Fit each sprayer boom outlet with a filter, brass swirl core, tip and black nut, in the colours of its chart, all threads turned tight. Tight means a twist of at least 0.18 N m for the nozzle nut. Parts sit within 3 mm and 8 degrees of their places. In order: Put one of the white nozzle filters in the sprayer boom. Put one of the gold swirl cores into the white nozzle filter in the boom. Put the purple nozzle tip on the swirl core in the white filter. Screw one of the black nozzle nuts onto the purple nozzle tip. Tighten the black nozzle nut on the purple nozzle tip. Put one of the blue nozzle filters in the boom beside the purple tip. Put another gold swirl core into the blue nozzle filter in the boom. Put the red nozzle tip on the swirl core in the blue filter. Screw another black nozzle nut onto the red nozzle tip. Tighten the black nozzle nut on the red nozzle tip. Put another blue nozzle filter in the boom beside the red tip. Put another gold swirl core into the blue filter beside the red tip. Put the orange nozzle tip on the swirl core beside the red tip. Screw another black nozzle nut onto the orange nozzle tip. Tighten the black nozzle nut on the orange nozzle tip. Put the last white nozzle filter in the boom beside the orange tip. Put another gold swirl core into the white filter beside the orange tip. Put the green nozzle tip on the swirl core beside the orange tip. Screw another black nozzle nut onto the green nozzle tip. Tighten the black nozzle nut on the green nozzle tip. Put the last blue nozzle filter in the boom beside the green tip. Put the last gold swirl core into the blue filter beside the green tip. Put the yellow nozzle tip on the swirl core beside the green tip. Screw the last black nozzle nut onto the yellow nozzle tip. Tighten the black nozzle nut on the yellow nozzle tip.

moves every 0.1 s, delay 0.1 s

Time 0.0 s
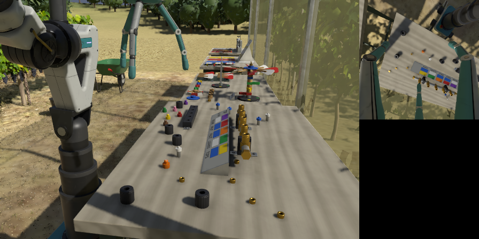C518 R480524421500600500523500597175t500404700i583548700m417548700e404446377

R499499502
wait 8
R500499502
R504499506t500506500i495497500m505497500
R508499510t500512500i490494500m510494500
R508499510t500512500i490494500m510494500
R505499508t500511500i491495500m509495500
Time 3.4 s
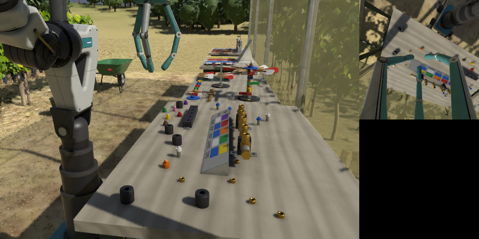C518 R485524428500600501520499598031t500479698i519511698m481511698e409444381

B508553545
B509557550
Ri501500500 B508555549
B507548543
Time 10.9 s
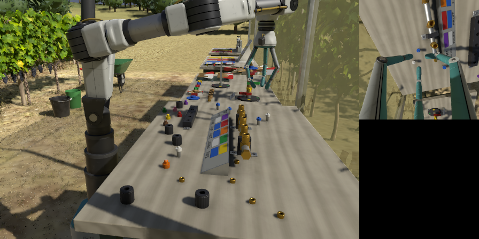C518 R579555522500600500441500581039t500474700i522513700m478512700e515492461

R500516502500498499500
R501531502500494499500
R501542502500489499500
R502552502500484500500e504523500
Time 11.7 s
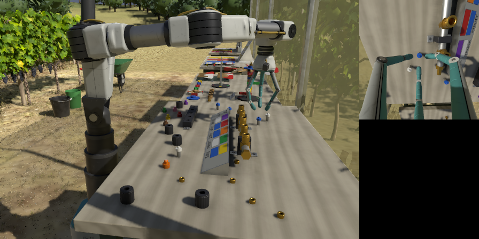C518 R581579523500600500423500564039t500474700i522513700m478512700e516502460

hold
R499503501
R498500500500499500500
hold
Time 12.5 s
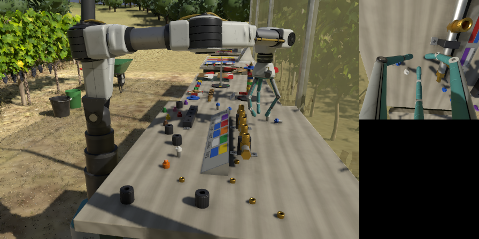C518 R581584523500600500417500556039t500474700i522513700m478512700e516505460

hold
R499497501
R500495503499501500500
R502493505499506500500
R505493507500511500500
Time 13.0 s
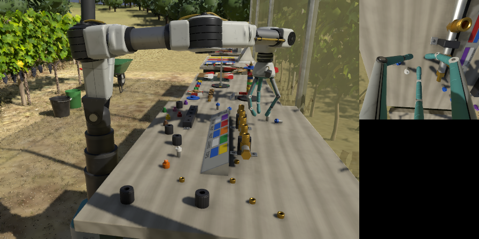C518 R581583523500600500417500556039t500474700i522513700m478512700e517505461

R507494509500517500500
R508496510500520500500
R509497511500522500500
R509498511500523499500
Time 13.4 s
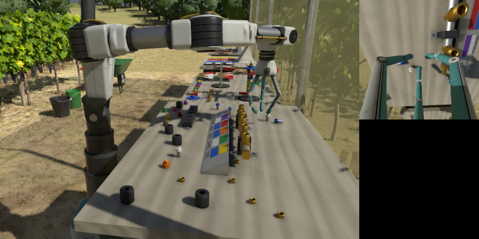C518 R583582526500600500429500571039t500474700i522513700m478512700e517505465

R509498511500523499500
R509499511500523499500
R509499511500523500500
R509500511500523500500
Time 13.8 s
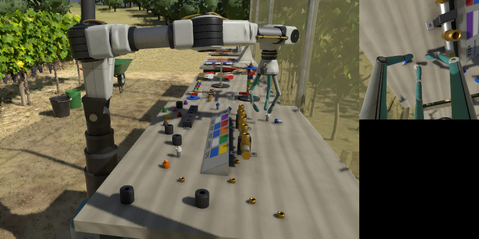C518 R586582529500600500447500585039t500474700i522513700m478512700e519505470

R509500511500523500500
R509501511500523500500
R508501511500523500500
R508502511500523500500
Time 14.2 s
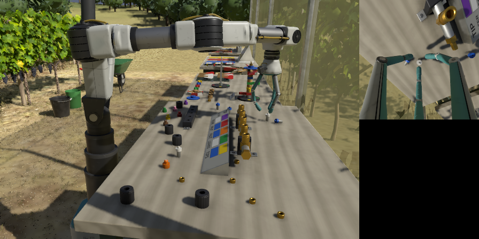C518 R590582532500600500474500597039t500474700i522513700m478512700e520506476

R506502509500524499500
R505502507499522499500
R502501504499516499500
hold
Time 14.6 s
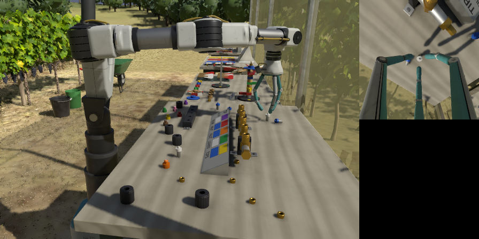C518 R593583535500600500497500600039t500474700i522513700m478512700e520507482

hold
hold
hold
R499510501501505500500t500504500i497499500m503499500
R500519502501509500500t500506500i495497500m505498500
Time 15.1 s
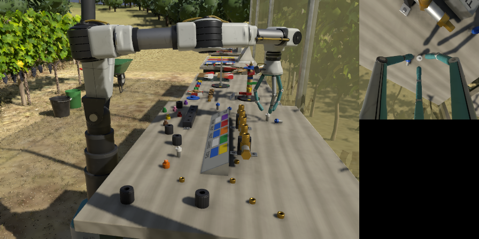C518 R593583535500600499505501600039t500474700i522513700m478512700e520507483

R499520501500509500500t500506500
Rt500506500i496497500m505497500
Rt500506500i496497500m504497500
Rt500506500i496498500m504497500
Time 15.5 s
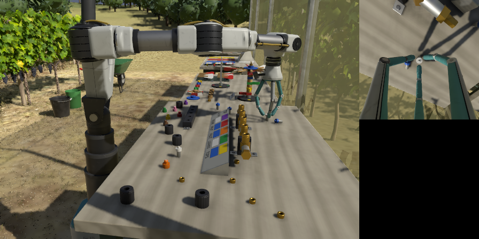C518 R593589535500600500513500599027t500481700i518510700m483510700e520510483

R499499501t500506500i495498500m505497500
Rt500506500i495498500m505498500
Rt500502500i499500500m501500500
Rt500504498i494496498m506497498
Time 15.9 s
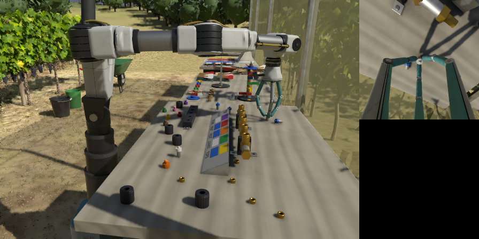C518 R593589535500600500513500599017t500487700i514508700m487507700e520510483

Rt500508496i489493495m511493495
Rt500511495i485491493m515491493
R499494501t500509497i487492495m513492495
R499486501i489494496m511493496
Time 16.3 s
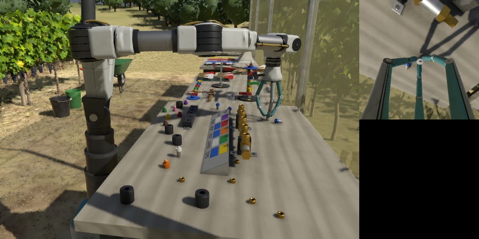C518 R593589535500600500513500599014t500489699i513507699m488507699e520510483

R494476499500497500500t500507498m510494496
R485468495500493500500i490495497
R474463489500488500500t500507498m510495497
R465461485500484500500m509495497
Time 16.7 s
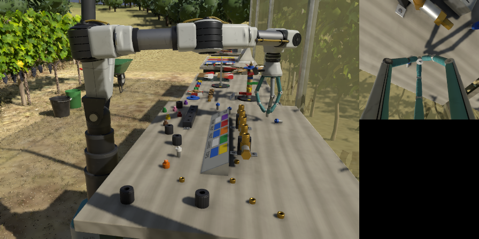C518 R592583535500600500511500599014t500489699i513507699m488507699e520507481

R457462482500482501500t500506498
R453464481500481501500i491495496
R452467481500482501500
R451471480500481501500
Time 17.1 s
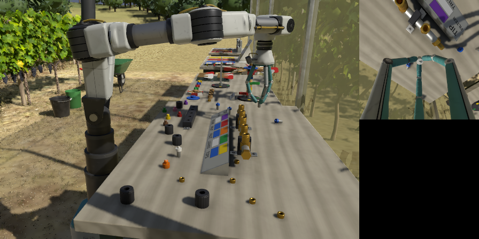C518 R582573530501600500495500600014t500489699i513507699m488507699e517499465

R455478482500481501500
R463489485500481501500i491496497
R474497490500485501500
hold
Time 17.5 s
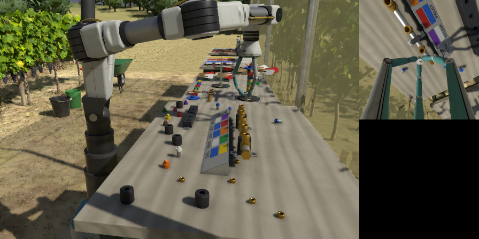C518 R565564523501600500471500596014t500489699i513508699m488507699e512495451

hold
R497499501499498501500
hold
hold
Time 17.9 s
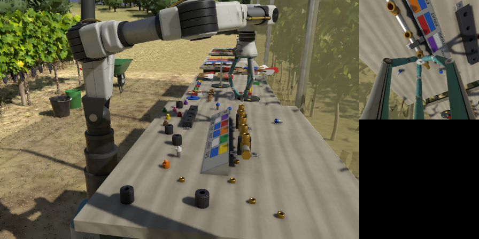C518 R562564522500600500463500593014t500489699i513508699m488507699e511495449

R499500501500500500500
R499502501
R498504501
R498505501
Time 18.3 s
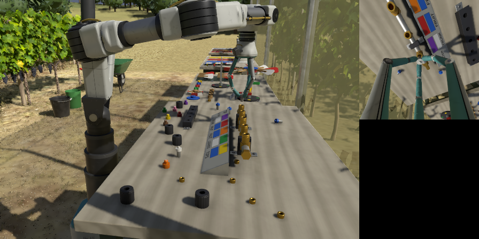C518 R562564522499600500463500593014t500489699i513508699m488507699e511495449

R498506501
R499506501
R499506501e499501498
R499506501500500499500
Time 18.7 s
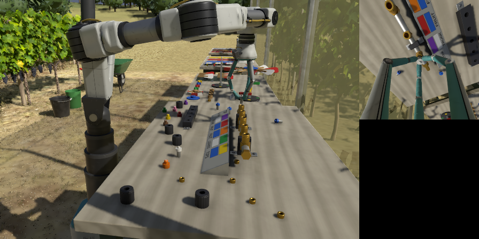C518 R562566522499600500463500593014t500489699i513508699m488507699e511496449

R499506502
R499507501
R499507501
R499507500
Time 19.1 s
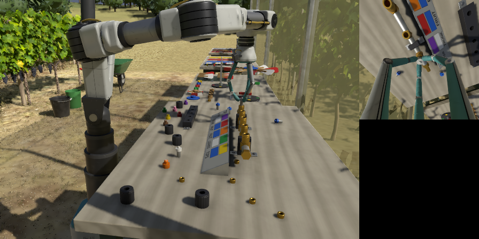C518 R562569522500600500463500593014t500489699i513508699m488507699e511496449

R498506501
R498506501
R498506501t500505499i491495497m510496496
R499507500
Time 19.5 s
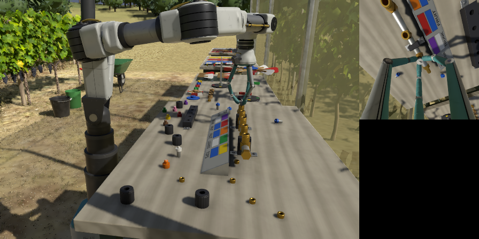C518 R562572522500600500463500593014t500489699i513508699m488507699e511498448

hold
hold
hold
R499500501500499500500i492497498m508496498
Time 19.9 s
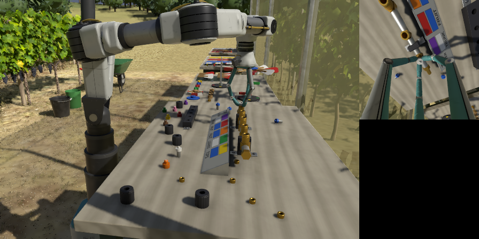C518 R562573522500600500463500593014t500488699i513507699m488507699e511499448

Rt500502499i497499499m503498499
Rt500499500i501500500m499500500
Ri501500500m499501500
Rt500498500i501501500m499501500
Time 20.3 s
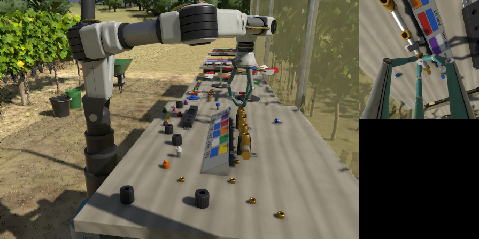C518 R562574522500600500462500593016t500488699i514508699m487508699e511499448

Rt500497500i502501500m498501500
Rt500494500i504502500m496502500
Rt500492500i505503500m493504500
Ri503502500
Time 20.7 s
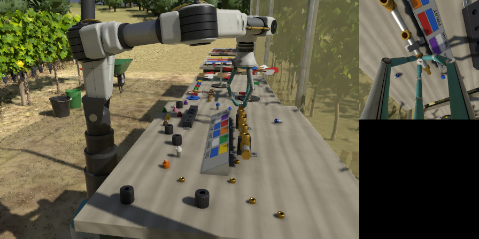C518 R562574522500600500462500592020t500485699i515509699m486509699e511499448

Rm498501500
R498493501t500501500i499499500m502499501
R498484501t500501500
R498471500500499500500
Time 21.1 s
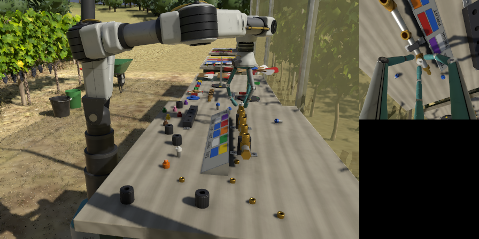C518 R562574522500600500462500592031t500478699i519511699m481512699e511499448

R497458498500496500500
R492454488500492500500
R482459472499489500500
R473471457499487500500
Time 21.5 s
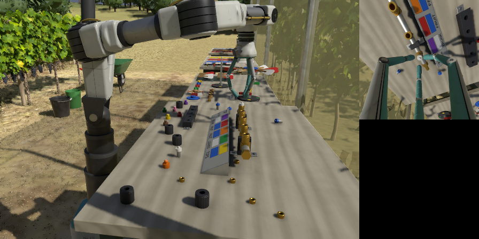C518 R561563521500600500459500591029t500479699i518510699m482511700e510494447

R468485447500486500500
R466496443500486500500
R465504442500486501500
R464509442499487501500e459511448
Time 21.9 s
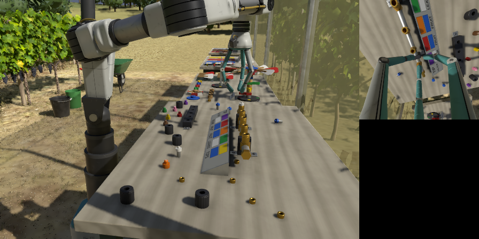C518 R552556505501600500445500584029t500479699i518510699m482511700e501492432

R464512442499487501500e455511450
R465514443499486501500
R465516443500486501500
R466518444500486501500
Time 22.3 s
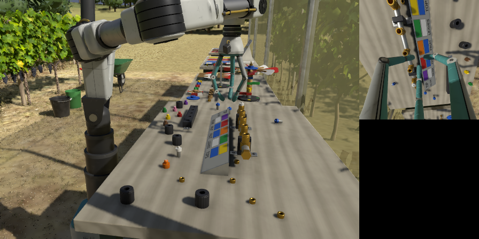C518 R541559485501600500433500574029t500479699i518510699m482511700e487496415

R466519444500486500500
R466519444499486500500
R466519444499487500500
R466520444499487500500
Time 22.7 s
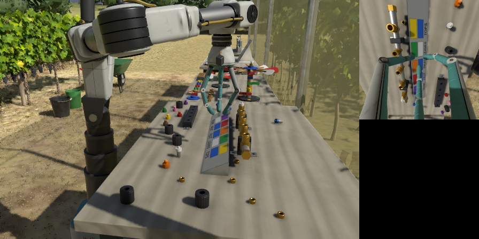C518 R530566467500600501422500563029t500479699i518510699m482511700e469502402

R466521445499487500500
R466522445500486500500
R466522445500486501500
R466523445499486501500
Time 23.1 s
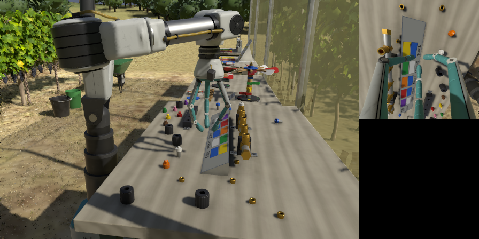C518 R519573448501600500414500550029t500479699i518510699m482511700e449508394

R467523445499486500500
R467523446499486500500
R468523447500486500500
R470522452500486500500
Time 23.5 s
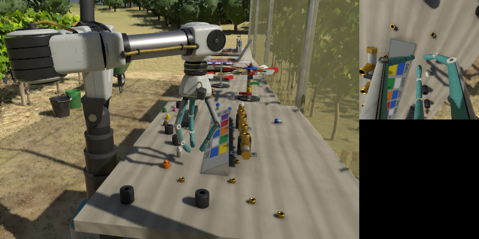C518 R509581430500600500407500536029t500479699i518510699m482511700e429513390

R476519460500486500500
R482514472499489500500
R490507485499493500500
hold
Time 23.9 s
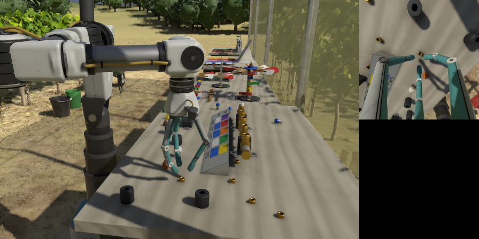C518 R501587416500600501403500523029t500479699i518510699m482511700e415514391

hold
R499499501
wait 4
R500498502
hold
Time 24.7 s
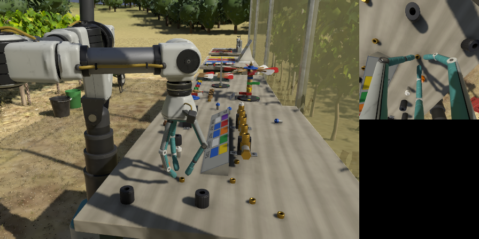C518 R500589414500600500402500519029t500479699i518510699m482511700e413514391

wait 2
R499499501
hold
Rt500503500i498499500m503498500
R502500499t500503499i496498499m504497498
R504503497t500506498i492496497m509495497
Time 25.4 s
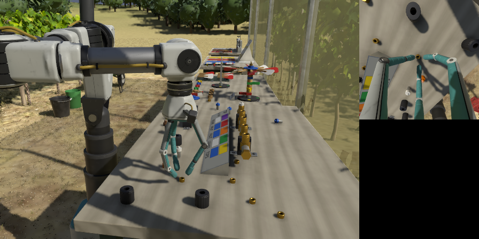C518 R500589414500600500402500519026t500481699i517510699m484510700e414514391

R504510497t500501500i499500500m501499500
R502516498t500503499i496498499m504498499
R501514500t500498502i502501502m496502502
Rt500501500i498499500m502499500
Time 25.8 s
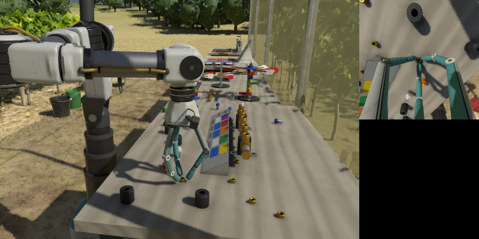C518 R501593413500600500402500519016t500484698i513507698m488507698e415514391

Rt500499501i503501501m497502501
Re497508500
Rt500499501i502501501m497502501e497508501
Rm497501501e497507500
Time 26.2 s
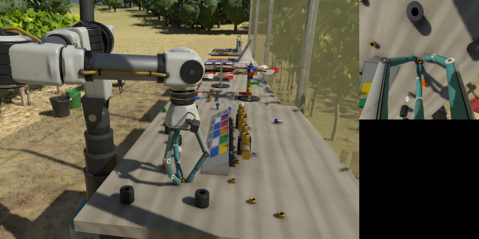C518 R501594413500600500402500519019t500484699i514508699m487508699e415514391

hold
Rt500499500
Ri501501500
Rt500505500i496498500m504498500
R499500501500499500500t500505500
Rt500505500
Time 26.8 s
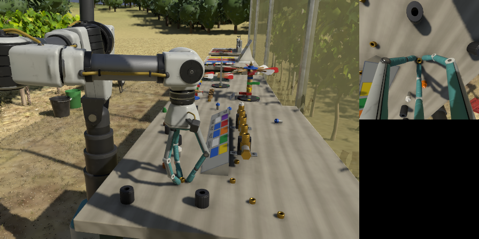C518 R501594413500600500402500519020t500483699i514508699m486508699e415515391

R499500501t500505500i496498500m504498500
Rt500505500i496498500m504498500
Rt500501499i498499499m502499499
Rt500504498i493496497m507496497
Rt500508496i488493495m512493495
